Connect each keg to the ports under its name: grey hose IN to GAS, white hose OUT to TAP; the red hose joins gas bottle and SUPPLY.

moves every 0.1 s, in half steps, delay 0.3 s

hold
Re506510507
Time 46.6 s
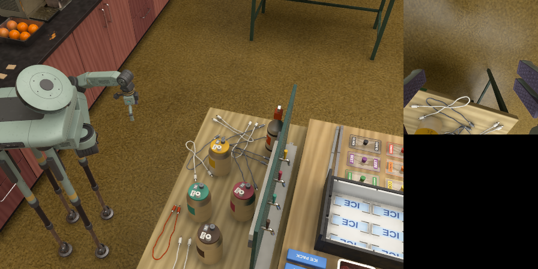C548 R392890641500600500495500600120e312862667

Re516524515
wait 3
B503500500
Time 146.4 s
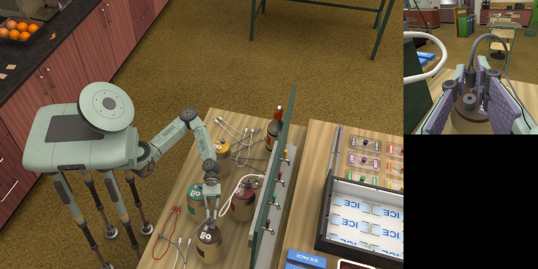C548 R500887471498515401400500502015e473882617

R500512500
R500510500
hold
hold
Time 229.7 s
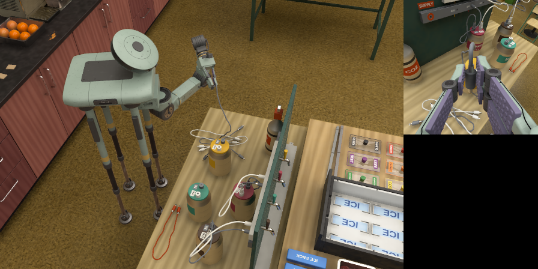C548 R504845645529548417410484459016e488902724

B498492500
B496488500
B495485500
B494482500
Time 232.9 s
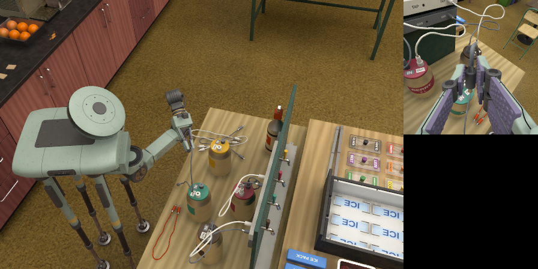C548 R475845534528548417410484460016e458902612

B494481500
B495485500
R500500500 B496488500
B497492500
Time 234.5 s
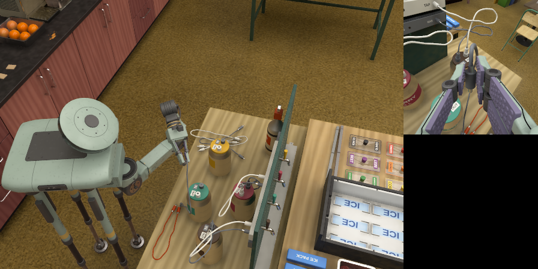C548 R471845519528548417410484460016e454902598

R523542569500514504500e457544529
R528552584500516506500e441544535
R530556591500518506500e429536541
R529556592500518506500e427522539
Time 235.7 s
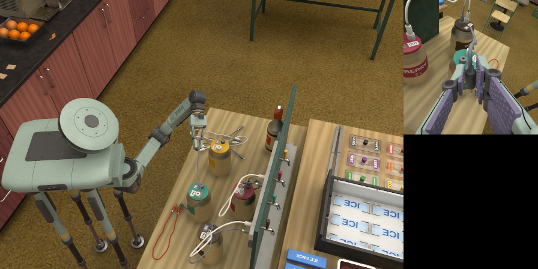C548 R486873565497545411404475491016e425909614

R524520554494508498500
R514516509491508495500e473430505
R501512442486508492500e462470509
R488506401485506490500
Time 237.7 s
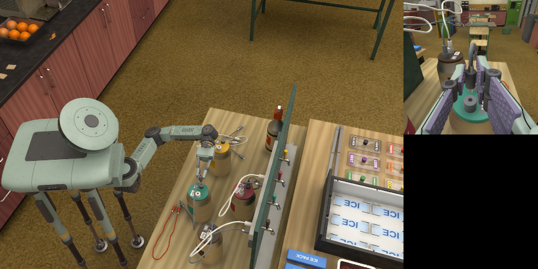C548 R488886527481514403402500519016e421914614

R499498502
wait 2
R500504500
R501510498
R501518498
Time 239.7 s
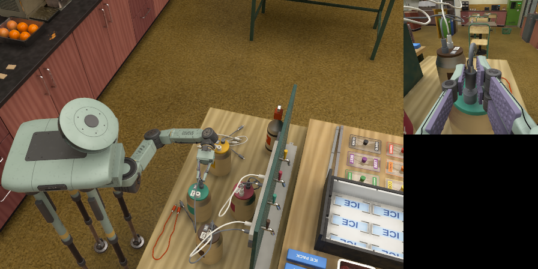C548 R488892527482513403402501519016e420919613

R500530496510502502500e497494503
R500532494510502502500e496488505
R500534494e497492503
R500530494511502500500e499496502
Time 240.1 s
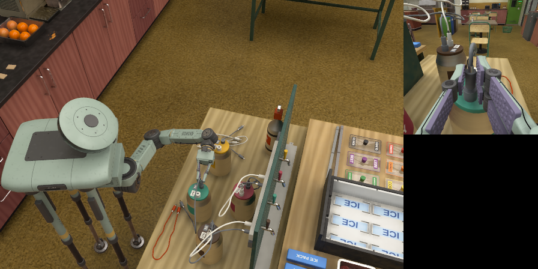C548 R488894527482514403402501519016e420919613

hold
hold
hold
R499510497504502501500
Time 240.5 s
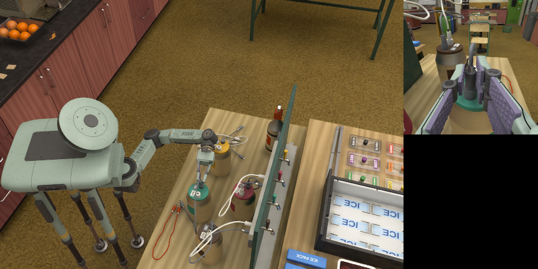C548 R488894527482515403402501518016e419918614

R500496500497502501500
R500492500
hold
hold
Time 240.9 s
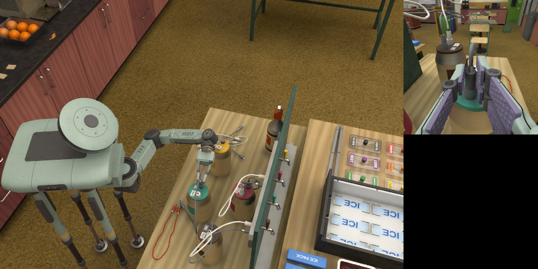C548 R488894527481514403402500519016e420919613

R499496502498500499518
R499498502
hold
hold
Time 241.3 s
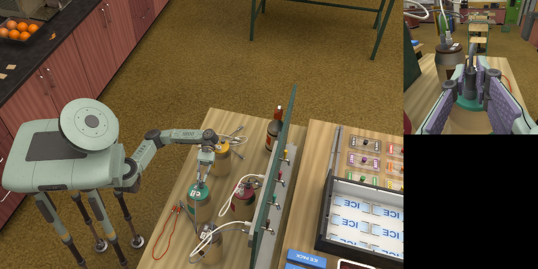C548 R488894527481515403402500520016e420919613

R502502507
R502498518502500501500
R505494526
R507494526
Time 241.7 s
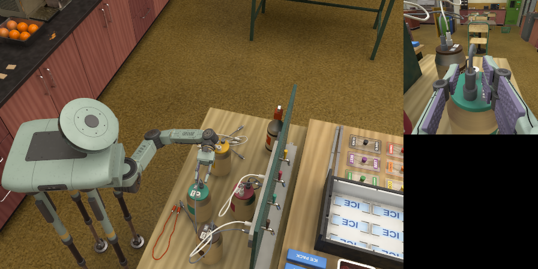C548 R488894527481514403402500519034e420919613

R506494524
R502494518
hold
R501500503
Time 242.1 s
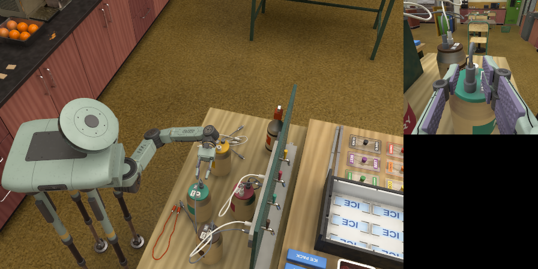C548 R489893533481515403402500519034e420918614

hold
hold
R504492523505498498500e496480505
R508486546513498494500e492460510
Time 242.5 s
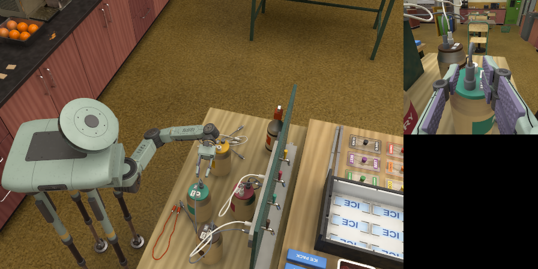C548 R489892534481515403402500519034e420917614

R505494553524498488500
R504506546532500484500
R502512529529500485500
R500516511521500491500
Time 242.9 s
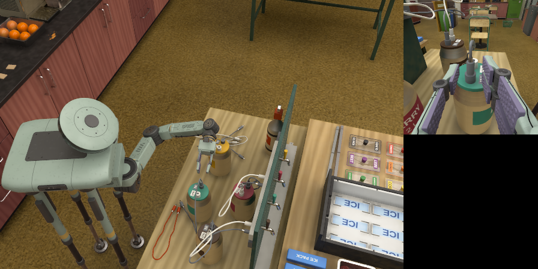C548 R490891542483524405402503518034e419911615

R501512503512500496500
hold
hold
hold
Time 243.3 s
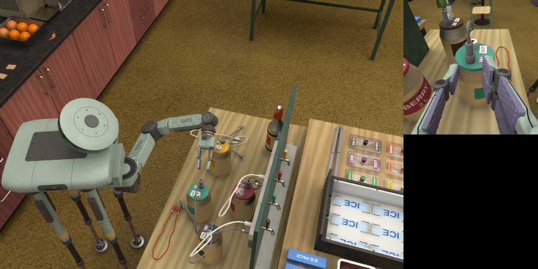C548 R490893546485541410402507519034e418904616

B497501500
B488505500
B474510500
B461515500
B452519500
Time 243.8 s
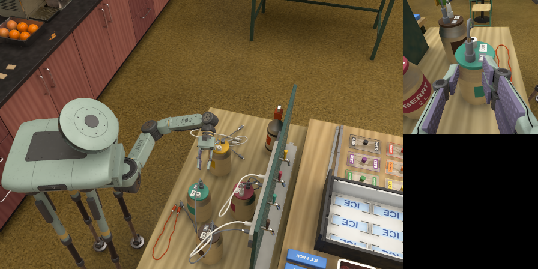C548 R490893546485541410402507519034e416904617

R497498501 B447522500
B444522500
B446521500
B450519500
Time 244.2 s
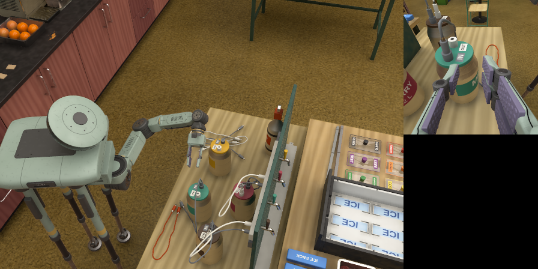C548 R472893552485541410402507519034e396904624

B458517500
B470512500
B483507500
hold
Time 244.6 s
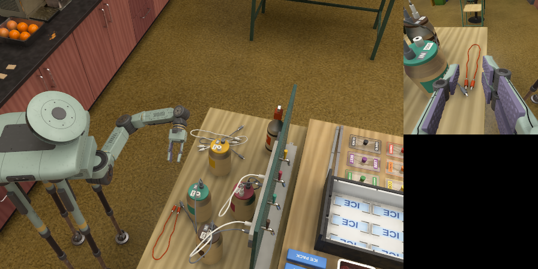C548 R448893560485541410402507519034e374904631

hold
hold
hold
hold
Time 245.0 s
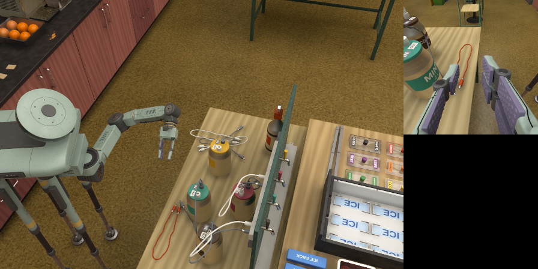C548 R442893563486541410402507519034e370904633

hold
R499516497512500496503
R499534491524500494500
R503556475534500496500
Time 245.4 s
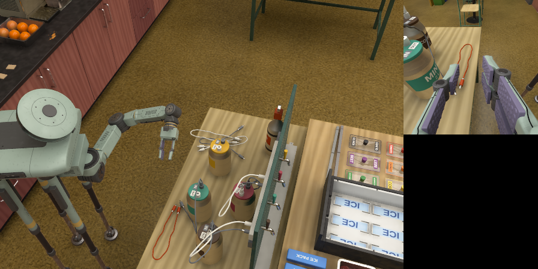C548 R442893563485541410402507519034e370904633

R506574462542498497500
R511580449541492499500e512454496
R514578441538486502500
R520572437536480501500
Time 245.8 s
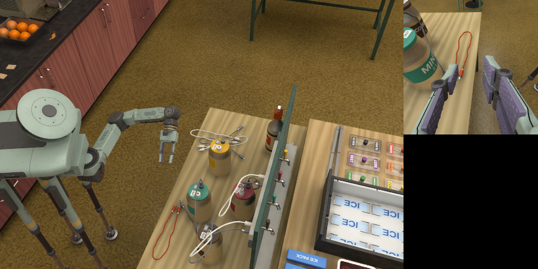C548 R442902559487558420402506520037e371899633

R524566432536472496500
R525556435535466492500
R524548438535464488500
R522540442536464484500
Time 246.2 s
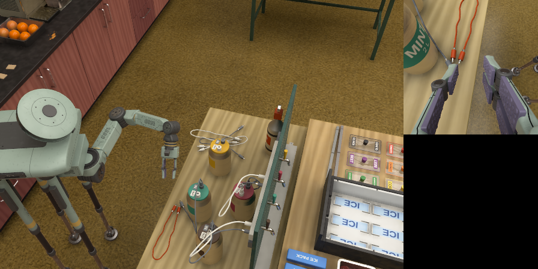C548 R446919546494579439400501510037e376887631

R519536445539462483500e556416449
R517532451542460484500e581448439
R518528460541462488500e597476430
R515522467538466489500e599492425
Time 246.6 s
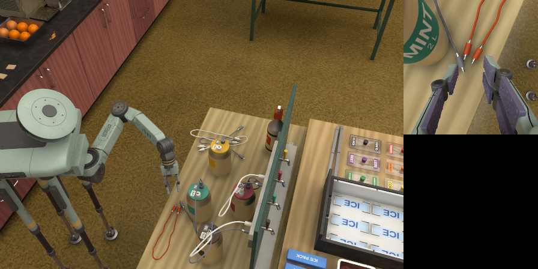C548 R451930533515592465402511485037e385868622

R513516477535470492500e590504427
R509512486527476495500e571512437
R505508493519484501500e549518457
R501504496510490502500e528516477
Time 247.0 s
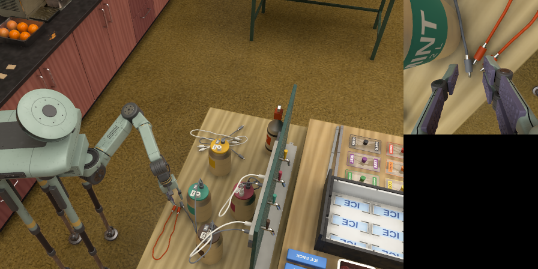C548 R454935525528596499410526466037e406866607

hold
hold
hold
R498508516500502500490
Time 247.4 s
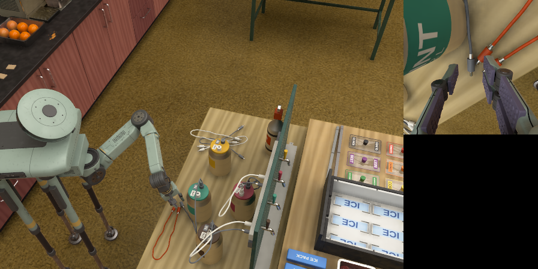C548 R455937523528595514414531459037e413869601

R497516535499504502500
R497526552497504503500
R496534561497504503500
R497540552499504504500
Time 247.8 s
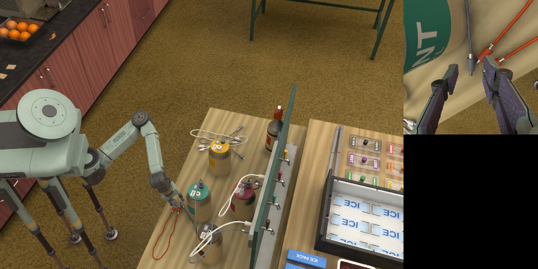C548 R455938526528595514414531460034e410870604

R501540532
R501536515
R500526506500500500500
R501516503
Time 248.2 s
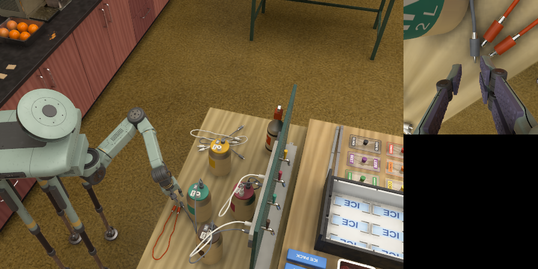C548 R455946537526596511412528462027e403875613

R501510498
R498504493
R498500489
R503500482
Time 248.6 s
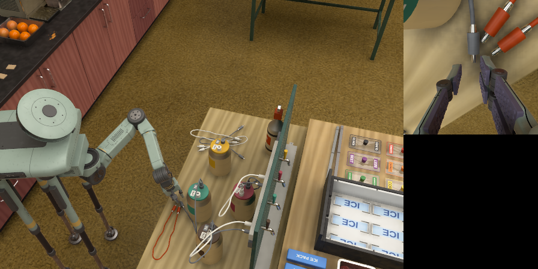C548 R455951538526596511412528462027e404877613

R510500474
R512500468
R513500466
R512502468
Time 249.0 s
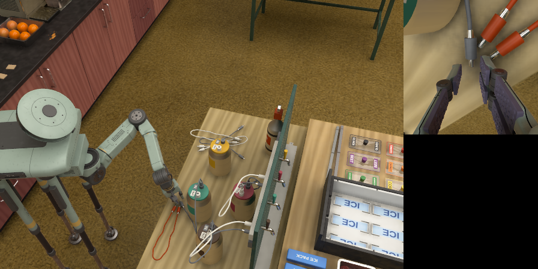C548 R455951535526596511412528462027e407877610

R511502470
R509500478
R508500486
R505500493
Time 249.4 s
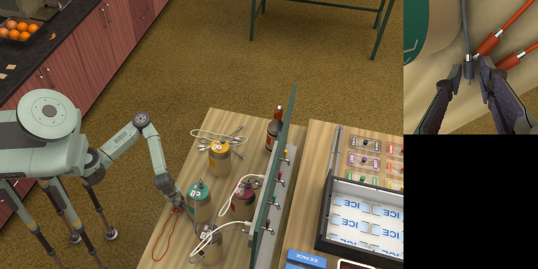C548 R458951528526596511412528462027e413877604

hold
hold
R500500500500500500473
hold
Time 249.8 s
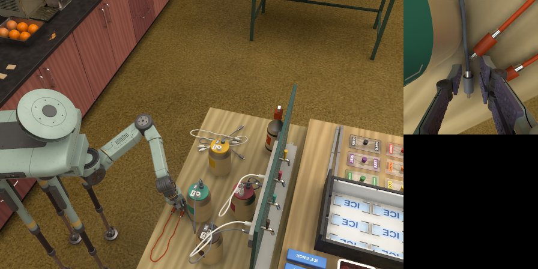C548 R459951525526596511412528462027e414877603

hold
hold
hold
hold
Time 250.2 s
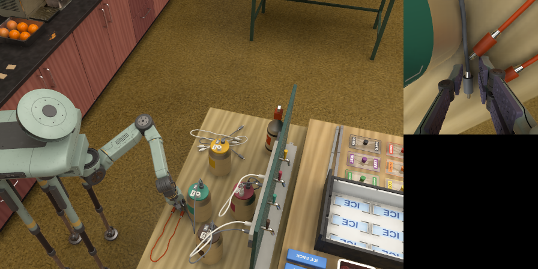C548 R459951525526596511412528462016e415877603

hold
hold
hold
hold
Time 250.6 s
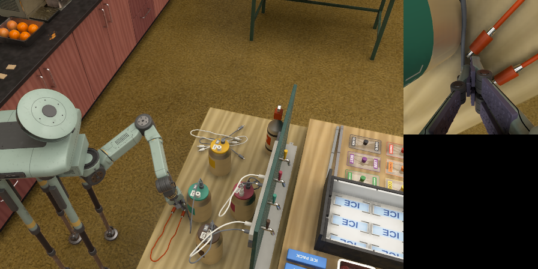C548 R459951526526596511412528462000e414877603

hold
hold
hold
hold
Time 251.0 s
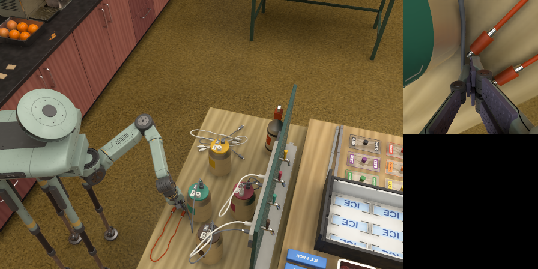C548 R459951525526596511412528462000e414877603

R496490500500500500520
R491476501500500500536
R489462502
R486456503
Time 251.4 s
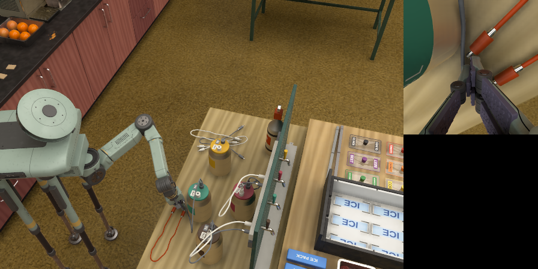C548 R459951525526596511412528462000e414877603

R487458501
R487462501
R491470501
R493482502
